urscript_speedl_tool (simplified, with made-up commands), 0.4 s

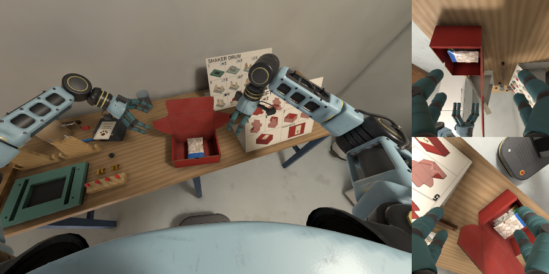R 138 430 364, -9 100 2, -56 -4 -83, 97, tips 19 -56 131, 19 57 131, -19 56 131, -19 -56 131. L -247 429 380, 68 73 9, -13 0 99, 98, tips 18 57 131, 19 -57 131, -19 -57 131, -19 57 131. Base. Head -5 56. Camera 651, 0 83 56, 100 0 0

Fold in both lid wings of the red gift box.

right: speedl(in_tool([-0.080, -0.056, -0.048, -0.14, -0.26, -1.17]), a=5)
right: rq_move(35)
right: set_thumb([0.000, 0.000, 0.000])
right: set_index([0.000, 0.000, 0.000])
right: set_middle([0.000, 0.000, 0.000])
right: set_ring([0.000, 0.000, 0.000])
left: speedl(in_tool([0.000, 0.000, 0.000, 0.00, 0.00, 0.00]), a=5)
left: rq_move(31)
left: set_thumb([0.000, 0.000, 0.000])
left: set_index([0.000, 0.000, 0.000])
left: set_middle([0.000, 0.000, 0.000])
left: set_ring([0.000, 0.000, 0.000])
set_base([0.000, 0.000, 0.000])
set_head([0.00, 0.00])
